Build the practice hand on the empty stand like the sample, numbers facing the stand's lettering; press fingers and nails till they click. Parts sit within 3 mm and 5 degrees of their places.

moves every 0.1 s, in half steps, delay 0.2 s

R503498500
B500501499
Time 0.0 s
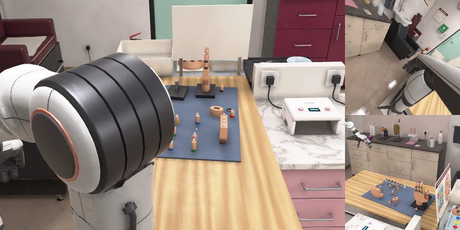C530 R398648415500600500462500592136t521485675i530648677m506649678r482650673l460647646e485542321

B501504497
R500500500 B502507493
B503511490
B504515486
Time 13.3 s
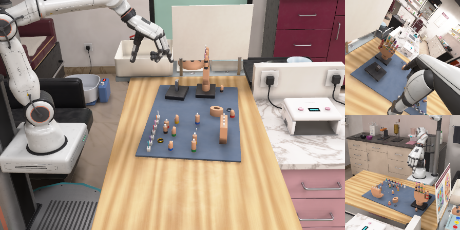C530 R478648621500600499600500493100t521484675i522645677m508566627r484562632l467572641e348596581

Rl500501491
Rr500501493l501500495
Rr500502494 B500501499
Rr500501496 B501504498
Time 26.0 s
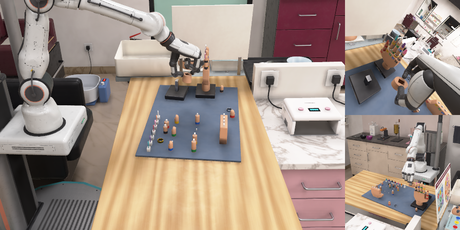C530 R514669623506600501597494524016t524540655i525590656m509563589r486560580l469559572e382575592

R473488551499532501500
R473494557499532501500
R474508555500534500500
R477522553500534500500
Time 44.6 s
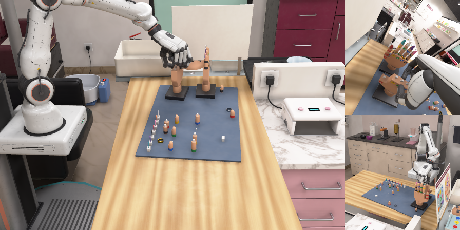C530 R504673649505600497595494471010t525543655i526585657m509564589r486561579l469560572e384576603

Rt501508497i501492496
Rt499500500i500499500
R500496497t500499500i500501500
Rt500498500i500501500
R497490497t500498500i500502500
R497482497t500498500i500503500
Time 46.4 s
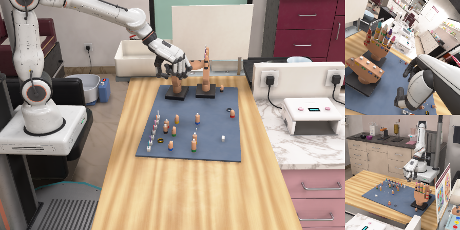C530 R499671615504600499598496480023t524536655i524598656m508562605r486558594l470556583e370573591

R484520399499492501500
R484522401499492501500
R485522406500492503500
R488522414500494503500
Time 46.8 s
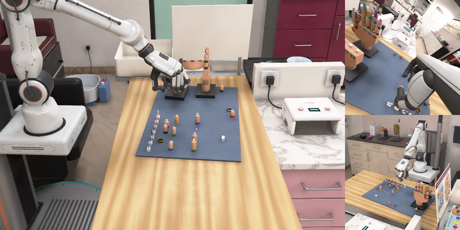C530 R495676593502600500599498486022t524536655i524598656m508562606r486558594l469555585e364572589

R490524431499494501500
R490524447
R493520468
R497516484500498500500
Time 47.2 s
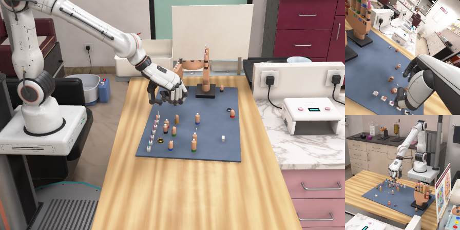C530 R493681576501600500600499491022t524536655i524598656m508562606r486558594l469555585e366572588

R497508494
hold
hold
hold
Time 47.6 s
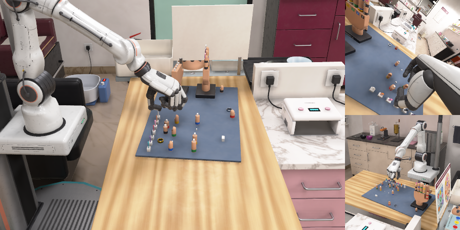C530 R492684572501600500600499492022t524536655i524598656m508562606r486558594l469555585e367572588

hold
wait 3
R500500500
hold
hold
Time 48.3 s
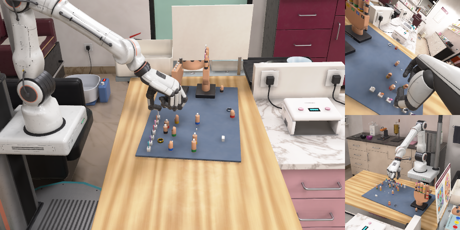C530 R492684572501600500600499492022t524536655i524598656m508562606r486558594l469555585e367572588

hold
R499500501499504499500t500505500i500495500
R497504503500506497500
R496510504499512496500i500495500
R494514503497516494500t500502500i500495500
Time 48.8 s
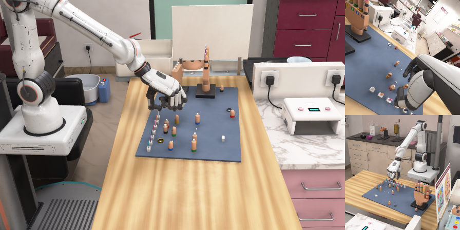C530 R492684572501600500600499491021t524537655i524597656m508562606r486558594l469555585e367572588

R496514504499516493500
R496514501499516493500t500502500i500497500
R497512503497514494500t500503500
R499508501499510496500t500500499i500497499r500500499
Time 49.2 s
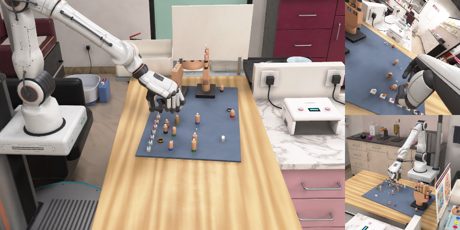C530 R492687573505600499598495481013t524541655i524591657m509562605r486558594l469555585e366572588

R500504500t501505497i502492496m500500497r500500497l501501498
Rt500500499i500498499m500501500r500499500l501500500
Rt501505499i501495499m500500498r500500498l501500498
Rt500499502i499503502m500500502r500500501l500500501
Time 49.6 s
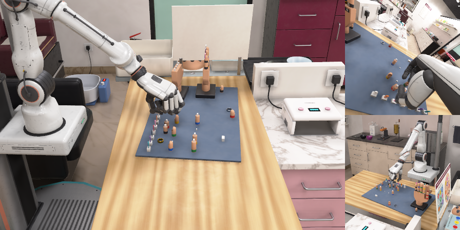C530 R492689574508600498596492474009t524544654i525587656m509562604r486558593l470556584e366572588

Rl500500501
hold
hold
R499502499t500501500
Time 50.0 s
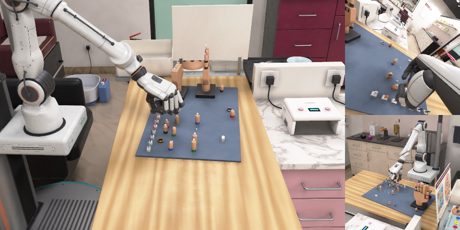C530 R492689574508600498596492474008t525545654i525588656m509562605r486557593l470556584e366572588

R499504499t500505498i500496498m500500499r500500499l500500499
R500504500t500502500i500498500m500501500r500500501l500500501
R500504500500502500500t500504498i501496498m500500499r500500499l500500499
R499504499t501509496i502491496m500500496r500500496l501501496
R497504500t500499501i500500501m500500501r499500500l501500500
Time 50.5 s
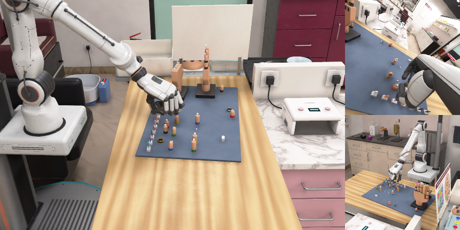C530 R492690574508600498596492474005t525548654i525587656m509562605r486557593l470555584e366572588

R499502499l500500502
R500504500r500500503
R500512500l500500501
R499522499
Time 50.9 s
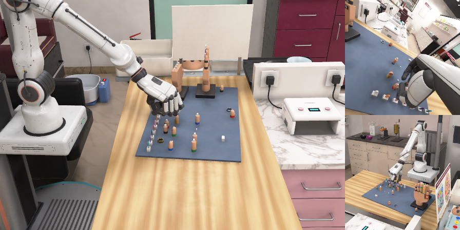C530 R492691574508600498596492473003t525549654i526585656m509562605r486557593l470556584e367572588

R499524499
R499520499
R500514500
R497510500
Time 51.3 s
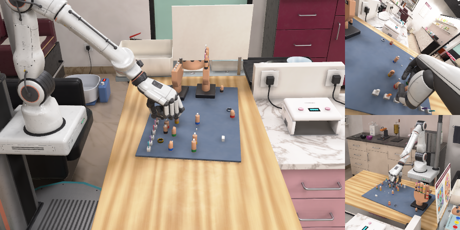C530 R492695574508600498596492473005t525547655i525586657m509562605r486557594l470556585e370573588

R497504500
hold
hold
Rt499506500i500495500
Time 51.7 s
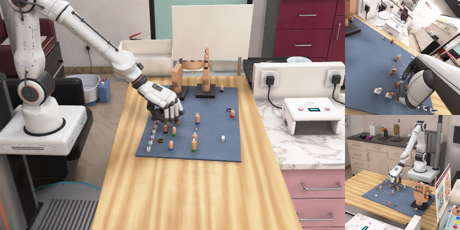C530 R491698574508600498596492473005t525547655i525586657m509562605r486557594l470556585e371573588

Rt500506500
Ri500495500
Rt500503500i501495500
Ri501494500
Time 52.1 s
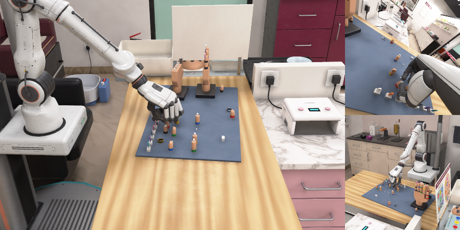C530 R492698574508600498596492473000t524552655i525583657m509562605r486557594l470556585e371573588

Rt500498500i501494500
Rt500501499i500498499
Rt501506497i501496497m500500497r500500497l501500497
Rt501511495i501493495m500499495r500500496l501500496
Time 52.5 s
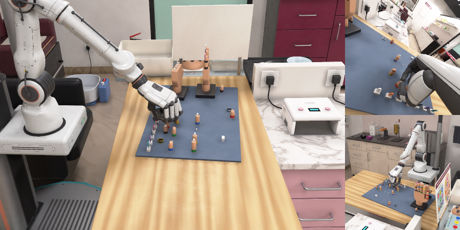C530 R492697574508600498596492473000t524553655i526577657m509562605r486557594l470556585e371573588

Rt502511495i502492495r500500496
R499494499i502491495m500500495r500500496l501501496
R499486499m500500495r500500496
R500472500t502510496m500500496r500501496l501501497
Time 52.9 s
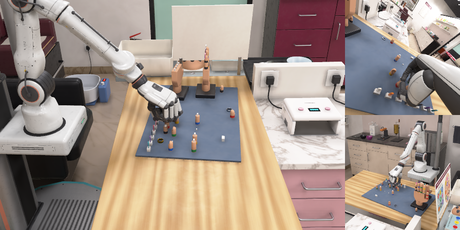C530 R491698574508600498596492473000t524555654i527576656m509561601r486557590l470556581e371573588

R500458503m500500496r500501496l500501497
R501442516m500500496r499501496l500501497
R504430534500502500500m500500496r499501496l500501497
R510426553m500501497l500501497
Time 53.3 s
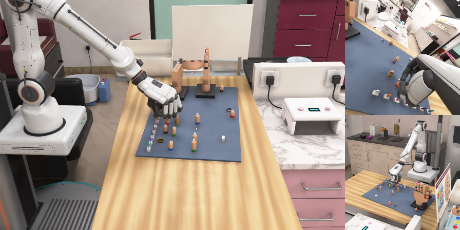C530 R492692574508600498596492473000t524556654i528576656m509561595r486558585l470557577e368572588

R512430567m500502497r500502498l500501498
R513434580501502501500
R512440586m500502499r500502498l500501499
R515446589500502500500
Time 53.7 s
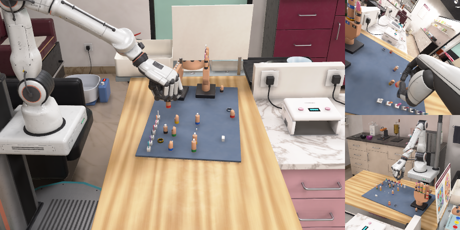C530 R494677584509600498596491472000t525556654i528576656m509563590r486559581l469559573e361572589

R516450593500502500500
R516458593501502501500
R516462593501502501500
R517464597
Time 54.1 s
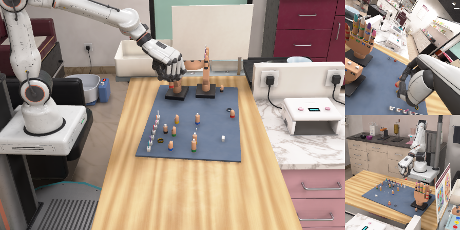C530 R497665604508600497595491470000t525556654i528576656m509564589r486560579l469560572e362572589

R516468599503502500500
R516474599503502500500
R516480599
R517486600503502500500
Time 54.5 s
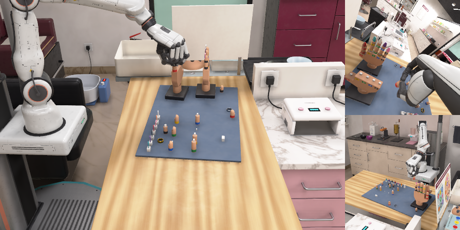C530 R501657625508600497594492468000t525556654i528576656m509564589r486560579l469560572e370573592

R517494600
R516508596500502500500
R514524584500502500500
R511538566
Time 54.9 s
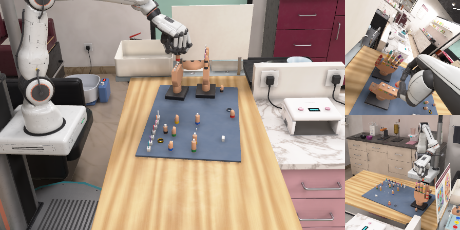C530 R505655647507600497594492466000t525556654i528576656m509564589r486560579l469560572e381575600

R506544540
R503538519
R500526506
R497514500
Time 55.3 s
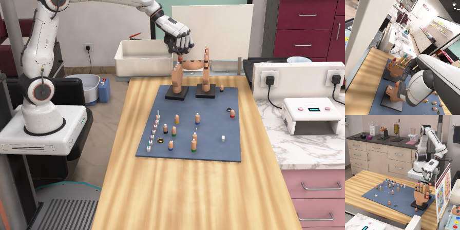C530 R508662662507600496593492465000t525556654i528576656m509564589r486560579l469560572e389579609

R497506497501500499500
hold
hold
hold
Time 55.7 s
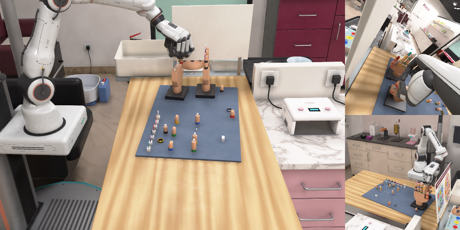C530 R508667664507600497593492465000t525556654i528576656m509564589r486560579l469560572e390579610

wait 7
R495506497503500500500t503510495r499501500
R492514497
R495518497503500500500
R497516497
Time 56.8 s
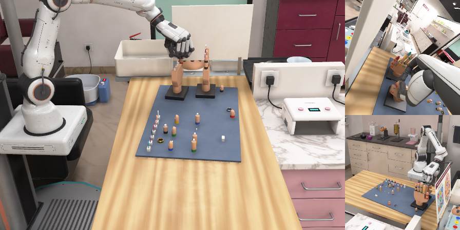C530 R508667663507600498593492465000t525556654i528576656m509564589r486561579l469560572e390579610

R500512497
R500506500
R500506503494500503500
R498506507489500502500
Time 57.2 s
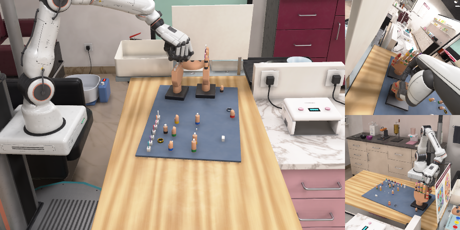C530 R507671663507600499593493465000t525556654i528576656m509564589r485561580l469560572e390579610

R498508507490500501500
R499508501496500501500
R500508497499500501500
hold
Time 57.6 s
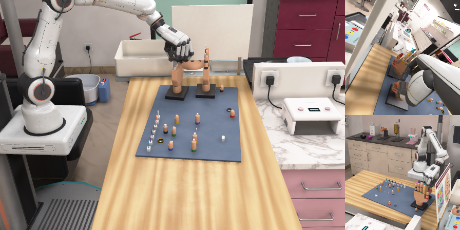C530 R507672664506600493594492465000t525556654i528576656m509564589r485561580l469560572e392581613

hold
R497514497
R497524497
R499530496
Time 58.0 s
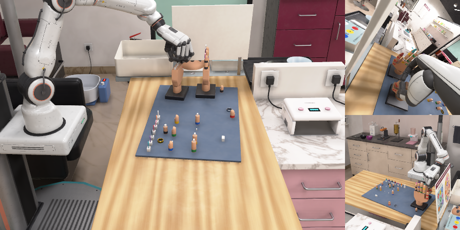C530 R507673664506600493594492466000t525556654i528576656m509564589r485561580l469560572e393581613

R497536494
R497532494t501510496i501490495
R497526494
R499518496
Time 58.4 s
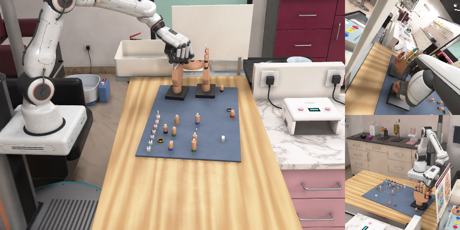C530 R507675665506600493594492466000t525555653i528577655m509564589r485561580l469560572e393581614

R499508496
R497502494500500500500
R498496491504500499500
R496494490507500499500
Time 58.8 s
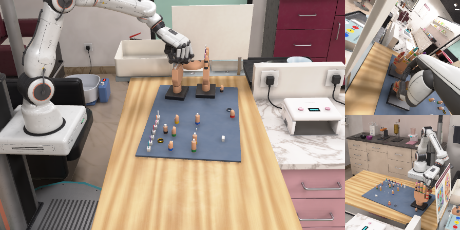C530 R507675665506600494594492466000t525556653i528577655m509564589r485561580l469560572e393581613

R493492490509498498500
hold
hold
hold
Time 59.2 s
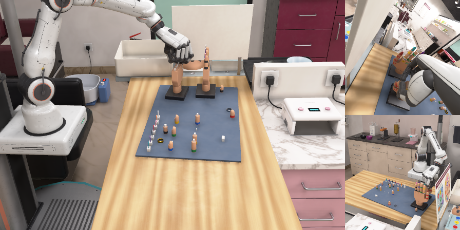C530 R507674664507600498594493466000t525556654i528576656m509564589r485561580l469560572e391580611

R500496497t501505498i500495498
Rt501500500i500499500
Rt500499500i500501500
R499494499t500498500i500502500
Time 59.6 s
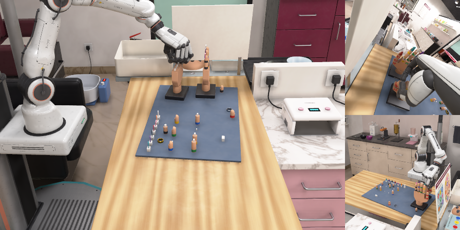C530 R507674663507600499594493466000t525556654i528576656m509564589r485561580l469560572e390580610

R499488499t500498499i500502499
R496480496t500497499i500503499
R487474485500502500500t500492500i499509500m500498506r500497504l501497503
R482470471500506500500t500487502i498514501m500497510r501496505l500498504
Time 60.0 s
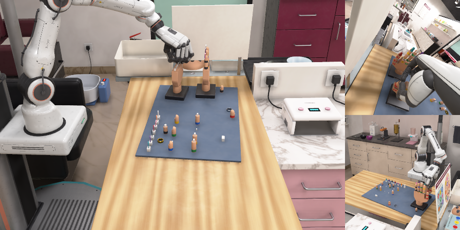C530 R507673663507600499594493466000t525553654i527578656m509564589r485561580l469560572e390579610

R489470448501512501500t499487502i497514500m500498511r500498508l501497508
R502472431501516501500i498509500m500500508r500499505l501499505
R523480415500518503500t500496499m500500505r500500503
R545490409499522501500t500499499m500500503r500500503l500500502
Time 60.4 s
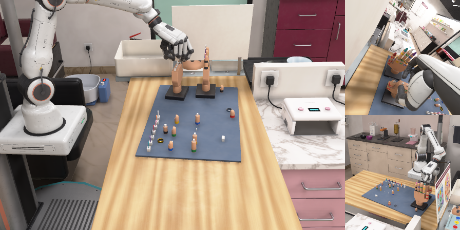C530 R505667657507600499592493462015t524540655i525593656m509561599r486557586l469557577e386577606

R559500407499524501500r500500503l500500502
R564506413499524501500r500500503l501500502
R567512416500526500500m500500501r500500503l501500502
R572518419499526499500l501500502
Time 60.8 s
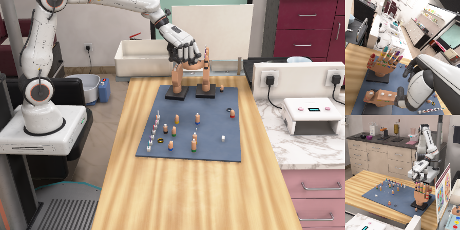C530 R513664638505600498585495448021t524537654i524597656m509562605r486557590l469556581e390578604

R572522422499526499500
R575524425499526499500r500500501l500499501
R576528426499526499500
R575532428499526499500
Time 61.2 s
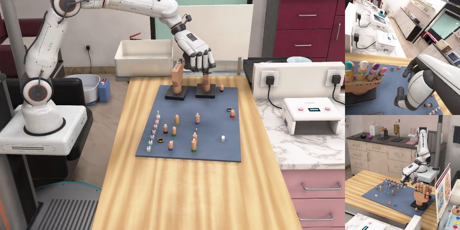C530 R528668620504600498574496432021t524537654i524597656m509561605r486557593l470556584e403583604

R575540430499524499500
R573544435499522499500
R568550439499522499500
R560554447499520499500
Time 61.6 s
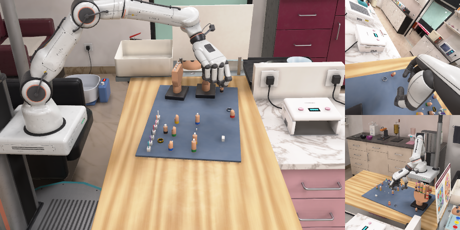C530 R545676605502600497559496420021t524537654i524597656m509561605r486557594l469555584e420595604

R542554463500516497500
R527548476500512497500
R513534488
R506522495499504499500
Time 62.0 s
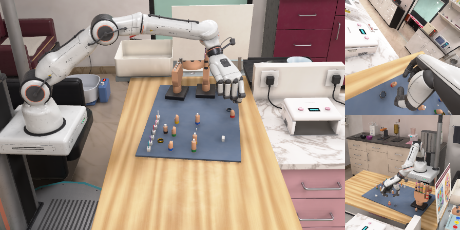C530 R557688593501600497547497412021t524537654i524597656m509562605r486557594l469555584e435611603

R500510497
hold
hold
hold
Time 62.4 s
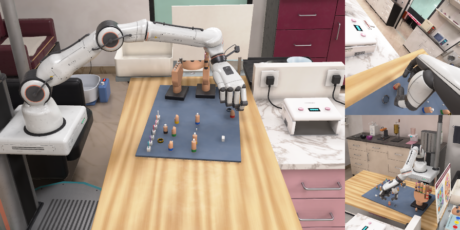C530 R560694591502600497543496410021t524537654i524597656m509562605r486557594l469555584e438616603

hold
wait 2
R497510500
R497520500
R497522500
